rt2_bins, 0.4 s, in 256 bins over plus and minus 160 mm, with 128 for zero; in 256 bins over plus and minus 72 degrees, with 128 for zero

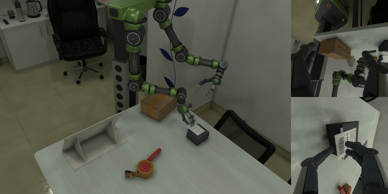R 525 -191 834, 68 -34 -64, 57 -29 76, 29, tips 0 -24 145, 12 22 147, -12 22 147. L 521 162 919, -58 -40 -71, 62 -78 -7, 119, tips 0 68 146, 12 -68 147, -12 -68 147. Base. Camera 766 -1545 2131, -32 71 -62, 90 43 2

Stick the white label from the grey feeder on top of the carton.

0 128 128 128 128 128 128 216 128 132 128 128 124 128 128 124 128 128 128 128 128 128 128 15 128 128 128 128 128 128 128 128 128 128 128 128
